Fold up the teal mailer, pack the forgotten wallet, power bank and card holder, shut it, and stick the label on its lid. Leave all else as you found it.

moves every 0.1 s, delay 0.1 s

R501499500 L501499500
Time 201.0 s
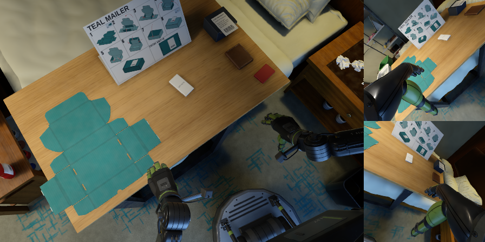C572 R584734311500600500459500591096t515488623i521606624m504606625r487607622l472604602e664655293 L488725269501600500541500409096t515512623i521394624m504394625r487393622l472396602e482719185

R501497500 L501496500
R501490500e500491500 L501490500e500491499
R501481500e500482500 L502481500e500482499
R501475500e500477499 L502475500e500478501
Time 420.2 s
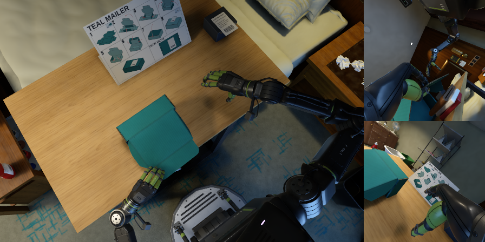C572 R532730353467593518418462544096t515488623i521604625m504606625r488607622l471604602e641703313 L479757279547532582459590489000t514461623i520447625m505447624r488450621l472449610e467765170

hold
hold
hold
hold
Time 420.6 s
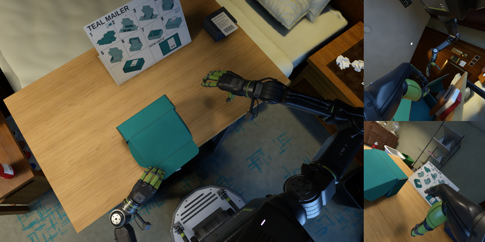C572 R532730353467593518418462544096t515488623i521604625m504606625r488607622l471604602e641703313 L479757279547532582459590488000t514461623i520447625m505447624r488450621l472449610e467765170

hold
hold
Lt503475489m500501500r501506497
hold
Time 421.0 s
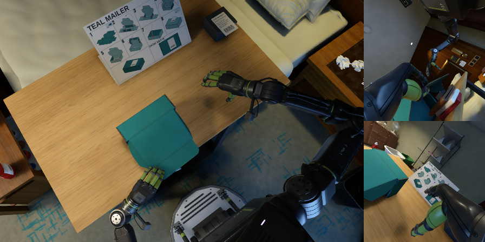C572 R532730353467593518418462544096t515488623i521604625m504606625r488607622l471604602e641703313 L479757279547532582459590489000t514461623i520447625m505447624r488450621l472449610e467765170

hold
hold
hold
hold
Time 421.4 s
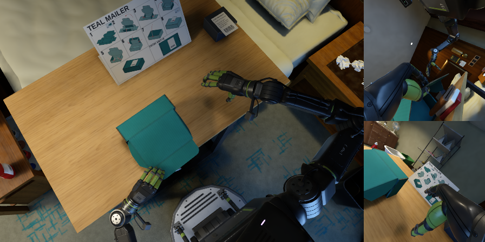C572 R532730353467593518418462544096t515488623i521604625m504606625r488607622l471604602e641703313 L479757279547532582459590488000t515461623i520447626m505447625r488450621l472449610e467765170

hold
hold
hold
hold
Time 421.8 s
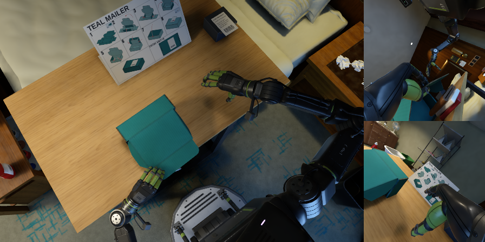C572 R532730353467593518418462544096t515488623i521604625m504606625r488607622l471604602e641703313 L479757279547532582459590488000t515461623i520447626m505447625r488450621l472449610e467765170

hold
hold
hold
hold
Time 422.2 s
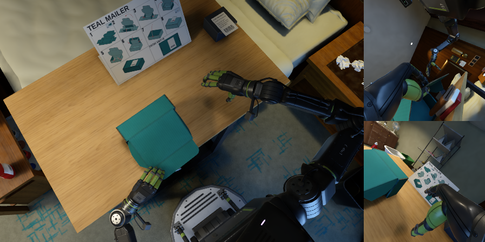C572 R532730353467593518418462544096t515488623i521604625m504606625r488607622l471604602e641703313 L479757279547532582459590488000t515461623i520447626m505447625r488450621l472449610e467765170

hold
hold
hold
hold
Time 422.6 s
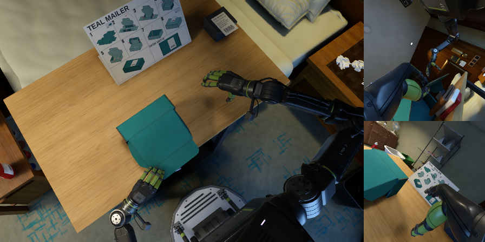C572 R532730353467593518418462544096t515488623i521604625m504606625r488607622l471604602e641703313 L479757279547532582459590488000t515461623i520447626m505447625r488450621l472449610e467765170

hold
hold
hold
hold
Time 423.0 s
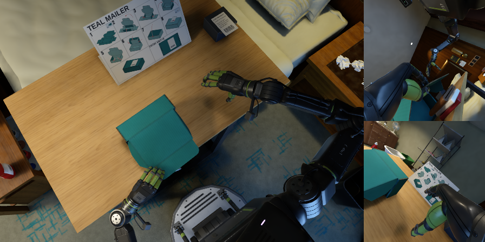C572 R532730353467593518418462544096t515488623i521604625m504606625r488607622l471604602e641703313 L479757279547532582459590488000t515461623i520447626m505447625r488450621l472449610e467765170

hold
hold
hold
hold
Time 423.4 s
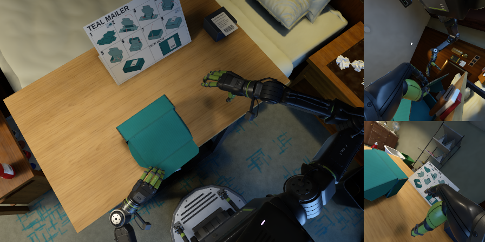C572 R532730353467593518418462544096t515488623i521604625m504606625r488607622l471604602e641703313 L479757279547532582459590488000t515461623i520447626m505447625r488450621l472449610e467765170

Lt504475490r500505497
hold
hold
hold
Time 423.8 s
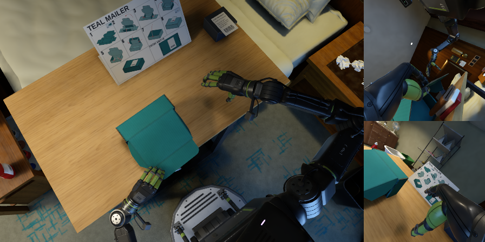C572 R532730353467593518418462544096t515488623i521604625m504606625r488607622l471604602e641703313 L479757279547532582459590489000t515461624i520447626m505447625r487450620l472449610e467765170

hold
hold
hold
hold
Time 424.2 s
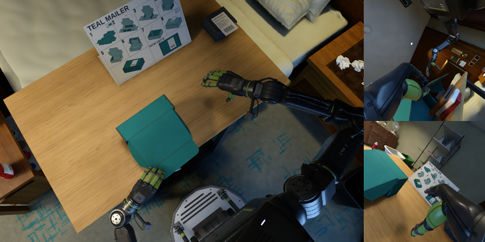C572 R532730353467593518418462544096t515488623i521604625m504606625r488607622l471604602e641703313 L479757279547532582459590489000t515461624i520447626m505447625r487450620l472449610e467765170

hold
hold
hold
hold
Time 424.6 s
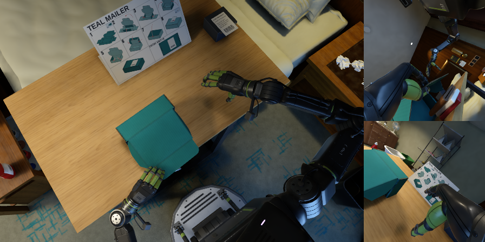C572 R532730353467593518418462544096t515488623i521604625m504606625r488607622l471604602e641703313 L479757279547532582459590489000t515461624i520447626m505447625r487450620l472449610e467765170

hold
hold
hold
hold
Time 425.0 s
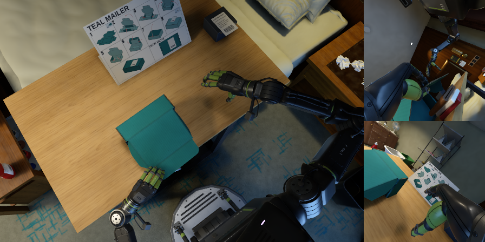C572 R532730353467593518418462544096t515488623i521604625m504606625r488607622l471604602e641703313 L479757279547532582459590489000t515461624i520447626m505446625r487450620l472449610e467765170

hold
hold
hold
hold
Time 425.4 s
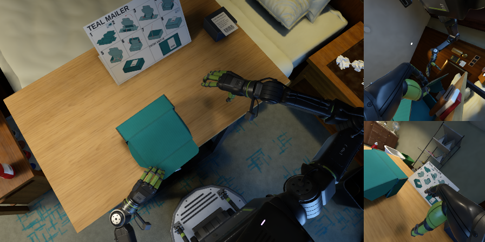C572 R532730353467593518418462544096t515488623i521604625m504606625r488607622l471604602e641703313 L479757279547532582459590489000t515461624i520447626m505446625r487450620l472449610e467765170

hold
hold
hold
Li499521489r501504498
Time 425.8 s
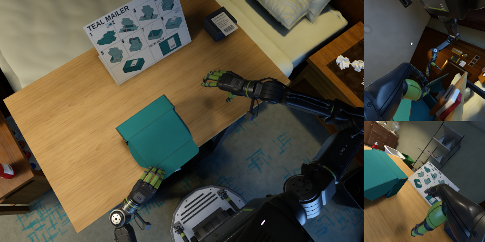C572 R532730353467593518418462544096t515488623i521604625m504606625r488607622l471604602e641703313 L479757279547532582459590489000t515461624i520447626m505447625r487450620l472449610e467765170

hold
hold
hold
hold
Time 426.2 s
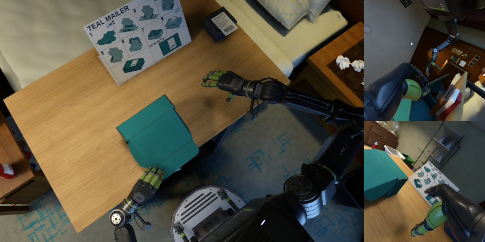C572 R532730353467593518418462544096t515488623i521604625m504606625r488607622l471604602e641703313 L479757279547532582459590489000t515461624i521447625m505446625r487449621l472449610e467765170

hold
hold
hold
hold
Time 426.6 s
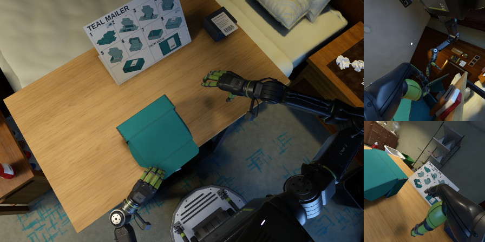C572 R532730353467593518418462544096t515488623i521604625m504606625r488607622l471604602e641703313 L479757279547532582459590488000t515461624i521447625m505446625r487449621l472449610e467765170

hold
hold
hold
hold
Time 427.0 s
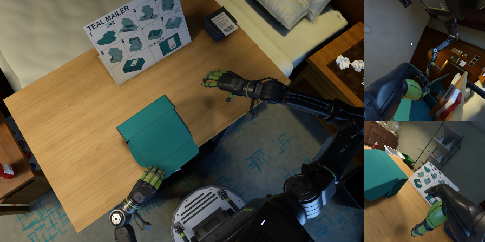C572 R532730353467593518418462544096t515488623i521604625m504606625r488607622l471604602e641703313 L479757279547532582459590488000t515461624i521447625m505446625r487449621l472449610e467765170

hold
hold
hold
hold
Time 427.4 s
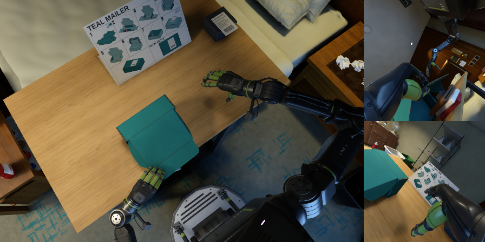C572 R532730353467593518418462544096t515488623i521604625m504606625r488607622l471604602e641703313 L479757279547532582459590488000t515461624i521447625m505446625r487449621l472449610e467765170

hold
hold
hold
hold
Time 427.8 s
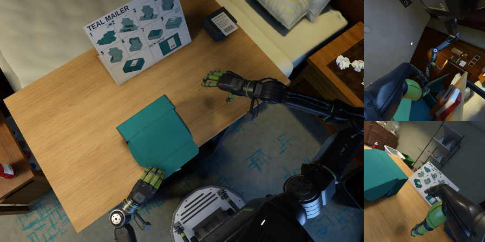C572 R532730353467593518418462544096t515488623i521604625m504606625r488607622l471604602e641703313 L479757279547532582459590488000t515461624i521447625m505446625r487449621l472449610e467765170

hold
hold
hold
hold
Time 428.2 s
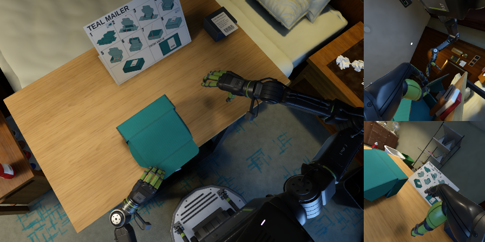C572 R532730353467593518418462544096t515488623i521604625m504606625r488607622l471604602e641703313 L479757279547532582459590488000t515461624i521447625m505446625r487449621l472449610e467765170

hold
hold
hold
hold
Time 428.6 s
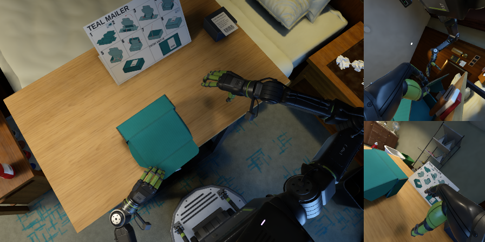C572 R532730353467593518418462544096t515488623i521604625m504606625r488607622l471604602e641703313 L479757279547532582459590488000t515461624i521447625m505446625r487449621l472449610e467765170

hold
hold
hold
hold
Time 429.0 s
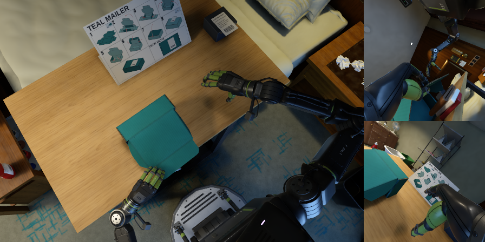C572 R532730353467593518418462544096t515488623i521604625m504606625r488607622l471604602e641703313 L479757279547532582459590488000t515461624i521447625m505446625r487449621l472449610e467765170

hold
hold
hold
hold
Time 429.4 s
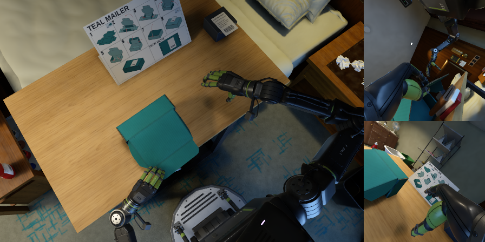C572 R532730353467593518418462544096t515488623i521604625m504606625r488607622l471604602e641703313 L479757279547532582459590488000t515461624i521447625m505446625r487449621l472449610e467765170

hold
hold
hold
hold
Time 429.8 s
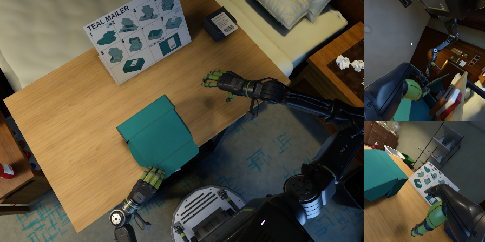C572 R532730353467593518418462544096t515488623i521604625m504606625r488607622l471604602e641703313 L479757279547532582459590488000t515461624i521447625m505446625r487449621l472449610e467765170

hold
hold
hold
hold
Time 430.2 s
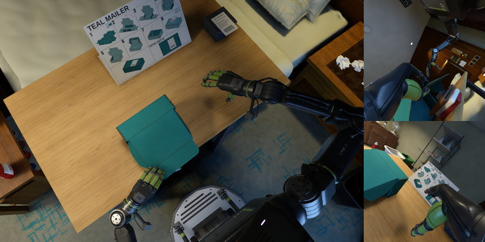C572 R532730353467593518418462544096t515488623i521604625m504606625r488607622l471604602e641703313 L479757279547532582459590488000t515461624i521447625m505446625r487449621l472449610e467765170

hold
hold
hold
hold
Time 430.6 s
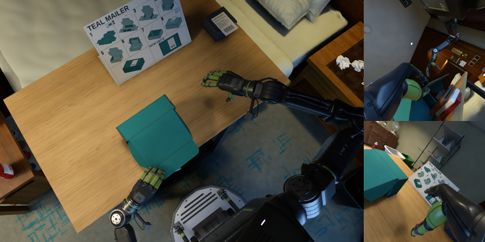C572 R532730353467593518418462544096t515488623i521604625m504606625r488607622l471604602e641703313 L479757279547532582459590488000t515461624i521447625m505446625r487449621l472449610e467765170

hold
hold
hold
hold
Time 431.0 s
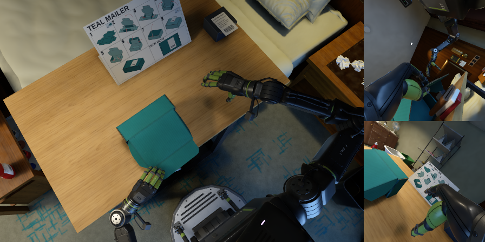C572 R532730353467593518418462544096t515488623i521604625m504606625r488607622l471604602e641703313 L479757279547532582459590488000t515461624i521447625m505446625r487449621l472449610e467765170

hold
hold
hold
hold
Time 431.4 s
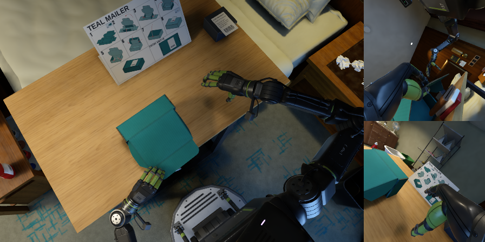C572 R532730353467593518418462544096t515488623i521604625m504606625r488607622l471604602e641703313 L479757279547532582459590488000t515461624i521447625m505446625r487449621l472449610e467765170

hold
hold
hold
hold
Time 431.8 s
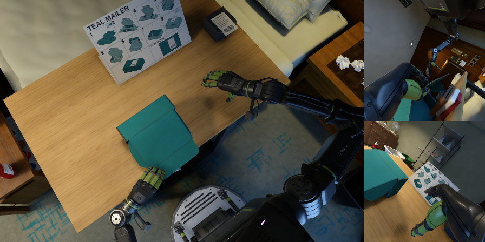C572 R532730353467593518418462544096t515488623i521604625m504606625r488607622l471604602e641703313 L479757279547532582459590488000t515461624i521447625m505446625r487449621l472449610e467765170

hold
L496487504493500497500
L492474510488500493500
L489470513488500490500
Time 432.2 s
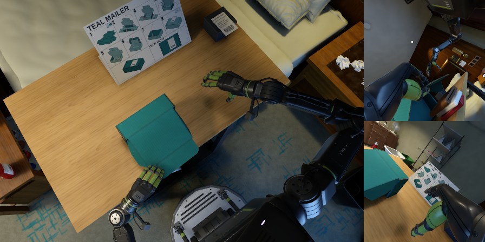C572 R533730353467593518418462544096t515488623i521604625m504606625r488607622l471604602e641703313 L478753280548535580462591484000t515461624i521448625m505446625r487449621l472449610e466764170

L488471514489500488500
L488473515490500488500
L488474516491500488500e478489512
L486475517491499488500
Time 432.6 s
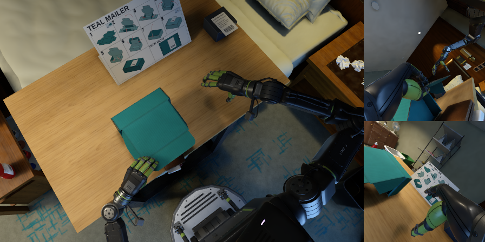C572 R532730353467593518418462544096t515488623i521604625m504606625r488607622l471604602e641703313 L473742287555537575478593470000t515461624i521448625m505446625r487449621l472449609e456760175

L486476518491499487500
L486477518490499486500
L487477517490499486500
L487478517490498486500
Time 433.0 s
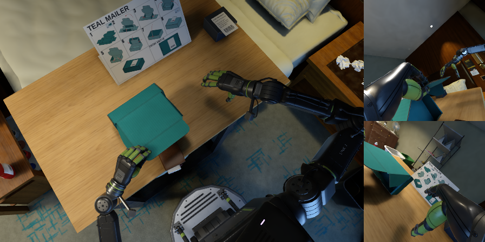C572 R532730353467593518418462544096t515488623i521604625m504606625r488607622l471604602e641703313 L467731295562535570497590457000t515461624i521448625m505447625r487449621l472449610e448756181

L487480517489497485500
L486482518489497485500e480481509
L486485519489497486500e480480510
L486487520489496486500t504476489i498518491m499502500l500501499e481479511
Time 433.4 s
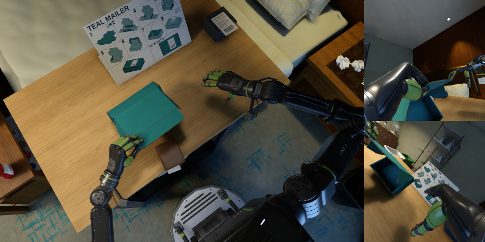C572 R532730353467593518418462544096t515488623i521604625m504606625r488607622l471604602e641702313 L461723303567532568518581444000t514461624i521449625m505447625r487448621l472449610e440749186

L485490520489495486500e482479510
L485493521488496486500l501502499e482476511
L485497521487496486500t504475489i498515493m500500499e482474512
L486499519487497488500e483472511
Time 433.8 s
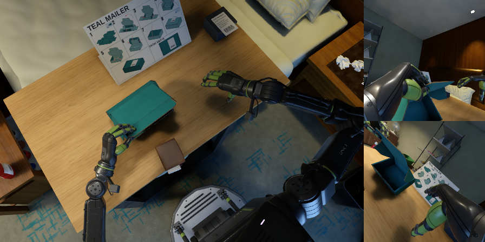C572 R532730353467593518418462544096t515488623i521604625m504606625r488607622l471604602e641702313 L455720312569529566536566434000t514462624i522450624m504447625r487448621l473448609e432740191

L488502516488499491500t505474488i499516492l500503499e485473511
L491503513489500493500i501519490m500501500
L492505511491499493500
L494506510492499494500i500516491r501506497l499504499
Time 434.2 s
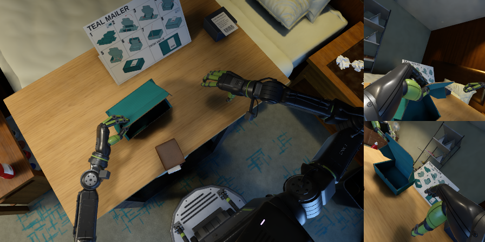C572 R532730353467593518418462544096t515488623i521604625m504606625r488607622l471604602e641702313 L449719319571530563545550426000t514463624i520451624m504447625r487447621l473447610e426729197

L494507510492500495500t504473488i499513494
L495508510493501495500i498511494l497504499
L495510510493500495500i499513493r501506497
L496512510492500495500i502518491
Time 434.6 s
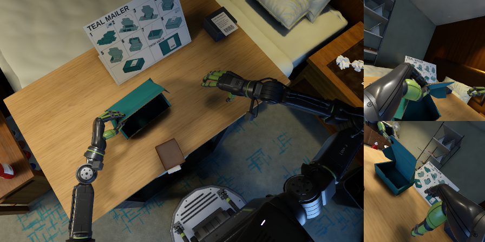C572 R532730353467593518418462544096t515488623i521604625m504606625r488607622l471604602e641702313 L446719324573530561548541423000t515463624i518451624m504447625r487447621l473446610e424724201

L497513510493500496500i500516492l496504499
L500512506495501497500i498511495r501506497l494504499
hold
Lt503471486i498512494m501506496r501503499l498504499
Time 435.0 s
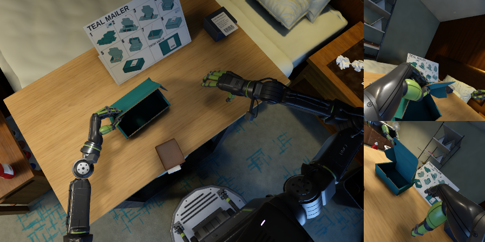C572 R532730353467593518418462544096t515488623i521604625m504606625r488607622l471604602e641702313 L443720327574531560550535421000t516463624i521451624m504447625r487446621l475446610e423721204

hold
hold
Li502515493m500505497
hold
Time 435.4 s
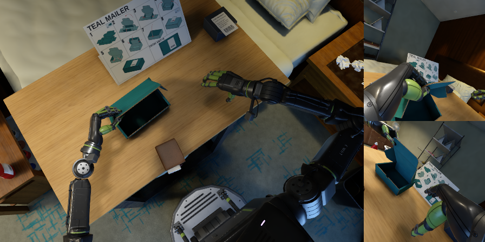C572 R532730353467593518418462544096t515488623i521604625m504606625r488607622l471604602e641702313 L443720327574531560550535421000t516462624i517450624m504447624r488446621l475445610e423721205

hold
hold
Lt501472487i498514494l496505499
hold
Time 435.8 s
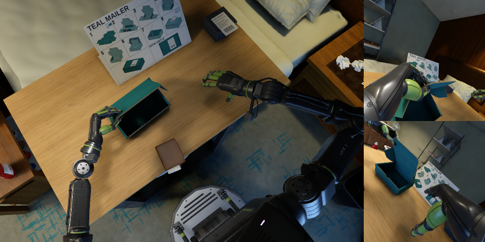C572 R532730353467593518418462544096t515488623i521604625m504606625r488607622l471604602e641702313 L443720327574531560550535421000t517462624i522450624m504447624r488445622l476445610e423721204

hold
Li501515492m501505498r500505498
hold
hold
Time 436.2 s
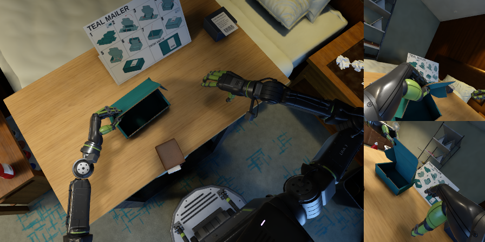C572 R532730353467593518418462544096t515488623i521604625m504606625r488607622l471604602e641702313 L443720327574531560550535421000t516462624i519450624m504447624r488445622l475445610e423721205

hold
hold
hold
hold
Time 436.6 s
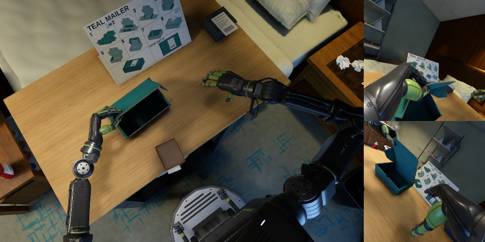C572 R532730353467593518418462544096t515488623i521604625m504606625r488607622l471604602e641702313 L443720327574531560550535421000t516462624i520450624m505447624r488445622l475445610e423721205

Lm500504498l495505499
hold
hold
hold
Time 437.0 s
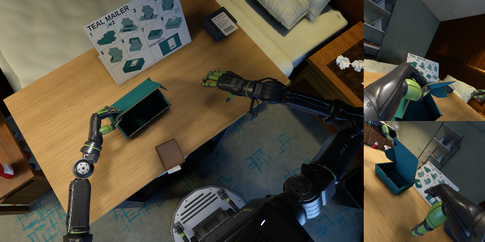C572 R532730353467593518418462544096t515488623i521604625m504606625r488607622l471604602e641702313 L443720327574531560550535421000t516462624i520450624m504447624r488445622l475445611e423721205

hold
hold
hold
hold
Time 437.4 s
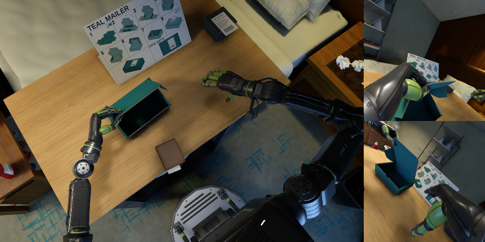C572 R532730353467593518418462544096t515488623i521604625m504606625r488607622l471604602e641702313 L443720327574531560550535421000t516462624i520450624m504447624r488445622l475445611e423721205

Lt501473487l494504499
hold
hold
hold
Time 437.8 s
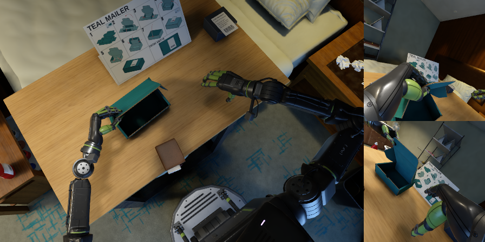C572 R532730353467593518418462544096t515488623i521604625m504606625r488607622l471604602e641702313 L443720327574531560550535421000t516462624i520450624m504447624r488445622l475445611e423721205

hold
hold
hold
Lm500503499r501506497
